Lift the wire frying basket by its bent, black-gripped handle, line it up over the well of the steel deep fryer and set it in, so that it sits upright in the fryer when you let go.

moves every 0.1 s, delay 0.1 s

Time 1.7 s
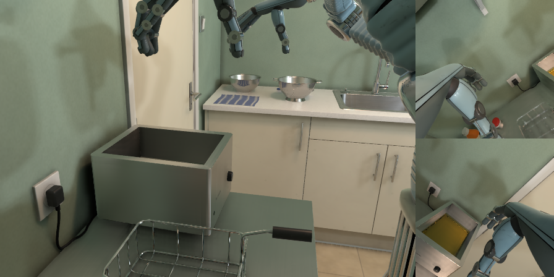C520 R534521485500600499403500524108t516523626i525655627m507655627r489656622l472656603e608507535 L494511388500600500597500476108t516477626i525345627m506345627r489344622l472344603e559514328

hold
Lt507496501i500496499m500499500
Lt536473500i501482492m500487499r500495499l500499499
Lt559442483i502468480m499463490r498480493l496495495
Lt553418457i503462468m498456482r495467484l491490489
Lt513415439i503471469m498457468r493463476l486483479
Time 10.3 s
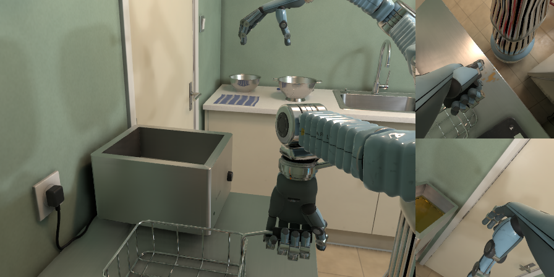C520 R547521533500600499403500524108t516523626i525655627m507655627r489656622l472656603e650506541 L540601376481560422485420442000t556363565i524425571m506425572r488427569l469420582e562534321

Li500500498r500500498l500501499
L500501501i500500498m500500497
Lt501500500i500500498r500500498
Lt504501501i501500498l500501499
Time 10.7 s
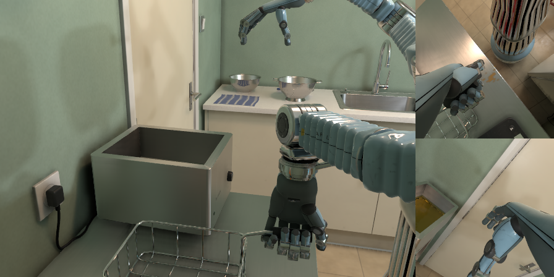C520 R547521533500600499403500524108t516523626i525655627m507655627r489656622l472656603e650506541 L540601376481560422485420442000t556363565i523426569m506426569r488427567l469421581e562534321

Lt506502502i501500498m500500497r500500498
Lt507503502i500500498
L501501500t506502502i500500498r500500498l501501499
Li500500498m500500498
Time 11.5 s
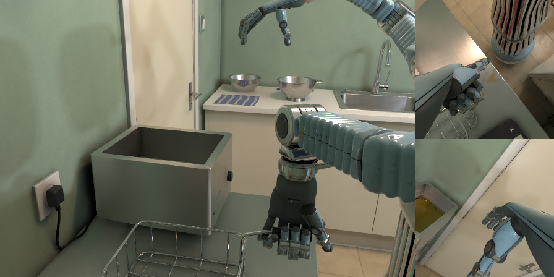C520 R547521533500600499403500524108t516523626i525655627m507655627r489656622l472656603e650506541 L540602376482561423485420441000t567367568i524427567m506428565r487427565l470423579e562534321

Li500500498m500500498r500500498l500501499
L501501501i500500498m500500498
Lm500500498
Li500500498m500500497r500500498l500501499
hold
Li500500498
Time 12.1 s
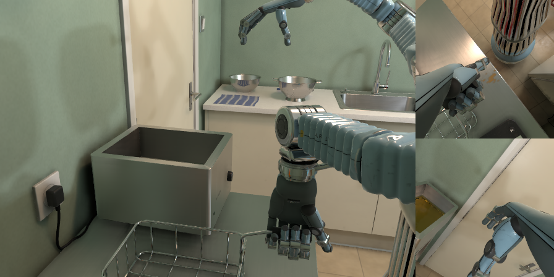C520 R547521533500600499403500524108t516523626i525655627m507655627r489656622l472656603e650506541 L540602377482561423485420441000t567367568i524429566m506429562r487429563l470425578e562535321

Li500500498m500500497r500500498l500501499
L500501501
Li500500498
Li500500498m500500497r500500498l500501499
hold
Li500500498
L501498500i500500498m500500497r500500498l500501499
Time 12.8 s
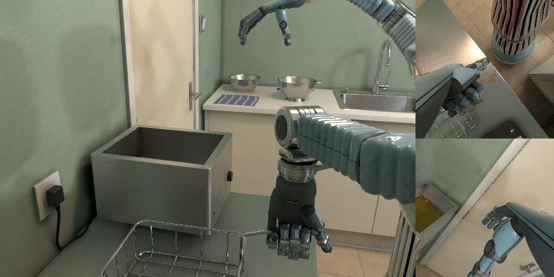C520 R547521533500600499403500524108t516523626i525655627m507655627r489656622l472656603e650506541 L540602377482561423485420441000t567367568i524430564m506431560r487430562l470426577e562535322

L500490500500501504500
L498480500501502507500i500500498
L498470501502502508500i500500497r500500498l500501499
L498463502502501508500m500500497
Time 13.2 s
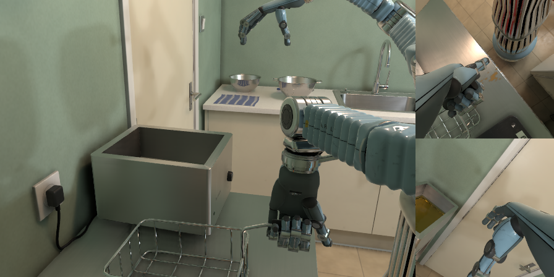C520 R546521533500600499403500524108t516523626i525655627m507655627r489656622l472656603e650506541 L539595377477560424489420441000t567367568i523433563m506431559r487430562l470427577e563531320

L498457501i501499497
L499454501501500504500i501499497
L499453501l500501499e505476498
L500452500i500499497m500499497
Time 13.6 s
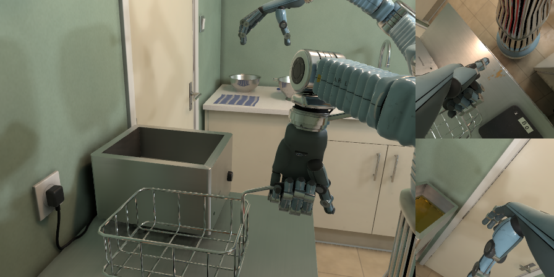C520 R546521533500600499403500524108t516523626i525655627m507655627r489656622l472656603e650506541 L539575377474560424491421440000t567366568i524434561m506432558r487430561l470428576e564521320

L500452500
L499452501i500499497
L499454501m500499497r500500498
L500458500e503481503
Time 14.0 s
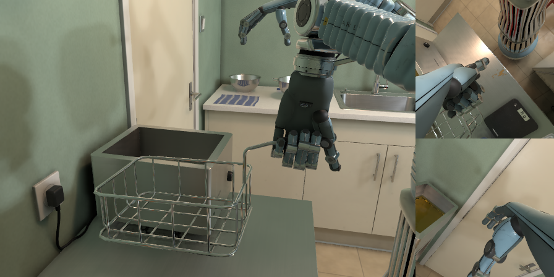C520 R546521533500600499403500524108t516523626i525655627m507655627r489656622l472656603e650506541 L538554377474560424491420440000t567366568i523435559m506433557r487431561l470428576e564514322

L500467500m500499497e505480502
L500477500e503487502
L500488500m500499497r500500498e503494499
hold
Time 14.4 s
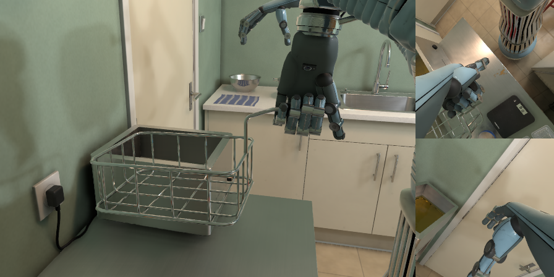C520 R547521533500600499403500524108t516523626i525655627m507655627r489656622l472656603e650506541 L538544377474560424491420440000t567366568i523435558m505433556r487431561l470428576e565508324

hold
L500499501501500504500m500499497l500501499
hold
L501499500502500504500
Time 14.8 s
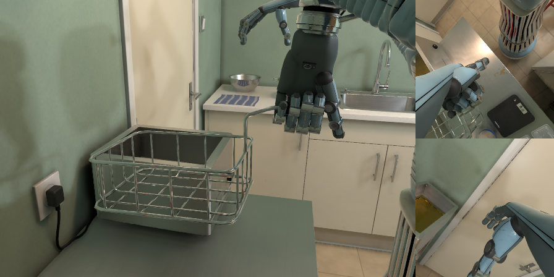C520 R546521533500600499403500524108t516523626i525655627m507655627r489656622l472656603e650506541 L538544377474559424492420440000t567366568i523436558m505433556r487431560l470429576e565508324

hold
hold
L499499510502500503500r500500498e496497506
L497500520e491493513
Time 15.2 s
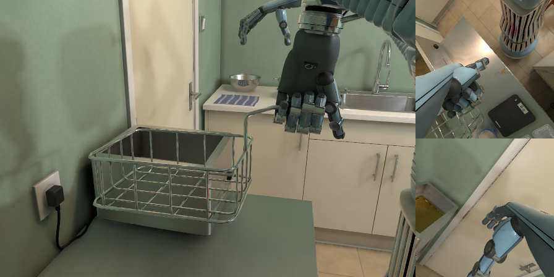C520 R547521533500600499403500524108t516523626i525655627m507655627r489656622l472656603e650506541 L538544379473560424493421440000t567366568i523436558m505433556r487431560l470429576e564507325

L495500530503500503500e486493519
L494500537504500503500m500499497e481497524
L493501543504500503500e477499531
L493501548504501504500l500501499e476499538
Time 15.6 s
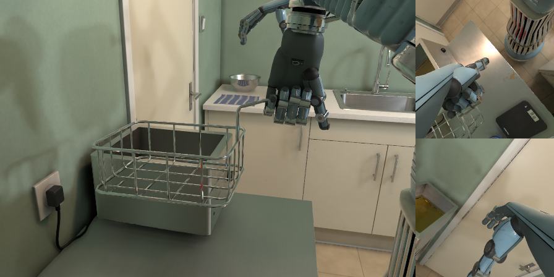C520 R547521533500600500403500524108t516523626i525655627m507655627r489656622l472656603e650506541 L536545395474562426493422438000t567366568i523436558m505433556r487431560l470429576e555506337

L493501551504501504500e481492539
L492500552504500503500e486486541
L492500552504500503500e487490543
L492501552e488495545
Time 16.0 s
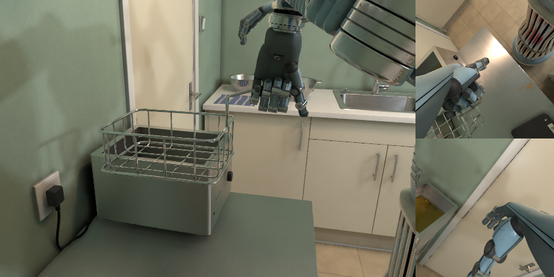C520 R547521534500600500403500524108t516523626i525655627m507655627r489656622l472656603e650506541 L532546418474564427493424436000t567366568i523436558m505433556r487432560l470430575e547503356

L492500552e490497547
L492500552503500504500e493499547
L492500551e497498547
L492499549e501497546
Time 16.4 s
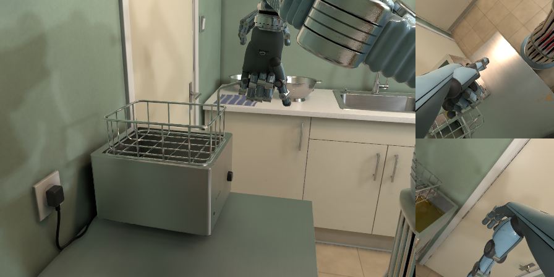C520 R546521534500600500403500524108t516523626i525655627m507655627r489656622l472656603e650506541 L529547441474564428494424435000t567366568i523436558m505433556r487432560l470430575e544502379

L493499542e503499540
L494499534e504500533
L496499525e504499523
L497498518e504497516
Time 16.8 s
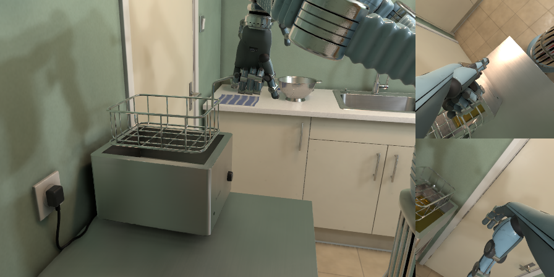C520 R546521534500600499403500524108t516523626i525655627m507655627r489656622l472656603e650506541 L527547457474564428494424435000t567366568i523436558m505433555r487432560l470430575e546502395

L498498509e501500508
hold
hold
L500498499502500503500r500500498
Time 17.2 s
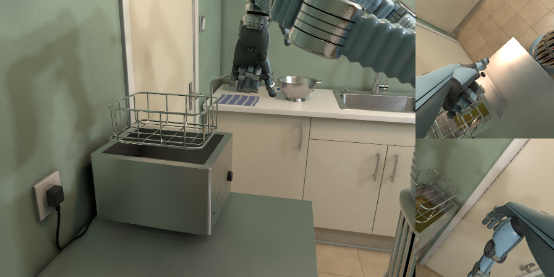C520 R546521534500600499403500524108t516523626i525655627m507655627r489656622l472656603e650506541 L526547460473564428494425434000t567366568i523436558m505433555r487432560l470430575e547503398

L500500500
L500506501502500502500e498501498
L500513501502501501500e497504498
L500518501e496507496
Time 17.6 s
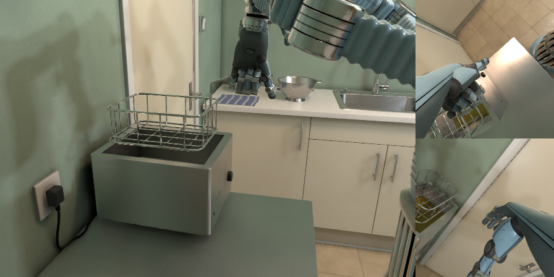C520 R547521534500600499403500524108t516523626i525655627m507655627r489656622l472656603e650506541 L526550460473565429493425434000t567366568i523436558m505434555r487432560l470430575e546504397

L500521500502500502500e495509495
L500525500m500499497e494512496
L500529500e494514496
L500533500e494516495
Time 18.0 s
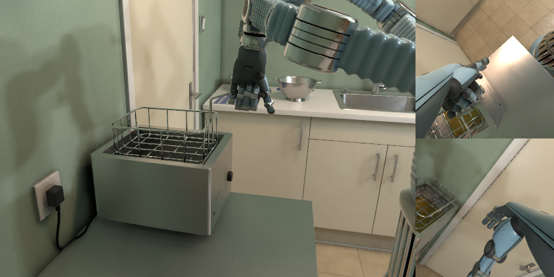C520 R546521534500600499403500524108t516523626i525655627m507655627r489656622l472656603e650506541 L526562460474566429492426434000t567366568i523436558m505434555r487432560l470430575e544510396

L500535499e494517496
L500535499e495517496
Re500499500 L500534500e496517497
L501526500e496515498
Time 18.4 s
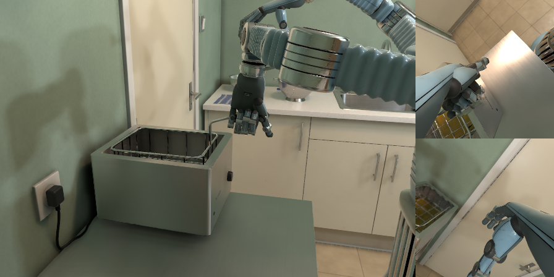C520 R546521534500600499403500524108t516523626i525655627m507655627r489656622l472656603e650507541 L526578460474566429492425434000t567366568i523436558m505434555r487432560l470430575e542519395

L501517500e498508498
L501514500e498506499
L500512500e498505499
L500511500
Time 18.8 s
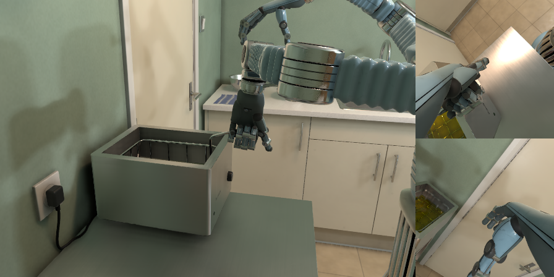C520 R546521534500600499403500524108t516523626i525655627m507655627r489656622l472656603e650507541 L526586460474566429493426434000t567366568i523436558m505434555r487432560l470430575e542522395

L500510499
L500505500
hold
Ll500501499
